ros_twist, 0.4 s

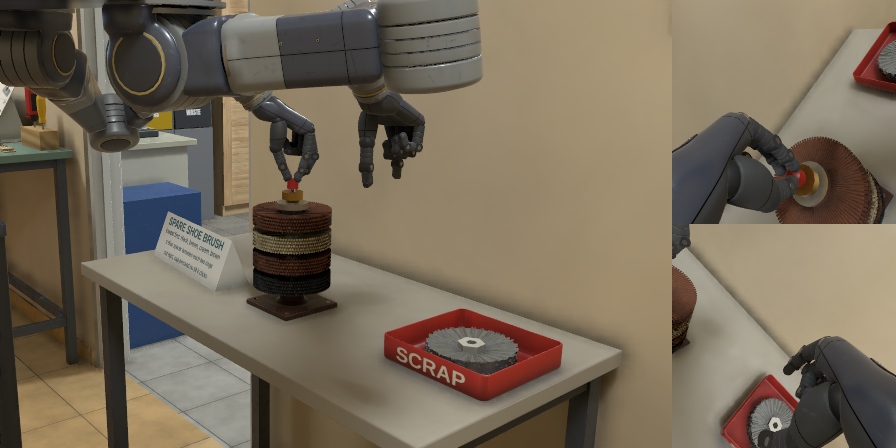R 446 -174 282, 1 0 -100, 97 26 1, 45, tips 15 6 124, 15 88 126, 6 43 74, -10 40 66, -22 39 60. L 470 77 244, 2 -1 -100, -92 40 -2, 3, tips 15 -38 124, 24 -53 126, 6 -58 124, -10 -40 66, -21 -39 60. Base. Camera -326 -976 473, 63 74 -23, 76 -64 2

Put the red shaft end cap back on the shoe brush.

right_twist: {linear: {x: -0.002, y: 0.000, z: 0.001}, angular: {x: 0.00, y: 0.00, z: 0.00}}
right_gripper: {position: 0.046}
right_thumb: {thumb_x: 0.000, thumb_y: 0.000, thumb_z: 0.000}
right_index: {index_x: 0.000, index_y: 0.000, index_z: 0.000}
right_middle: {middle_x: 0.000, middle_y: 0.000, middle_z: 0.000}
right_ring: {ring_x: 0.000, ring_y: 0.000, ring_z: 0.000}
right_little: {little_x: 0.000, little_y: 0.000, little_z: 0.000}
left_twist: {linear: {x: -0.003, y: -0.001, z: -0.025}, angular: {x: 0.00, y: 0.00, z: 0.00}}
left_gripper: {position: 0.000}
left_thumb: {thumb_x: 0.001, thumb_y: -0.014, thumb_z: -0.002}
left_index: {index_x: 0.000, index_y: 0.000, index_z: 0.000}
left_middle: {middle_x: 0.000, middle_y: 0.004, middle_z: -0.002}
left_ring: {ring_x: 0.000, ring_y: 0.000, ring_z: -0.003}
left_little: {little_x: -0.001, little_y: 0.000, little_z: -0.004}
cmd_vel: {linear: {x: 0.000, y: 0.000}, angular: {z: 0.000}}
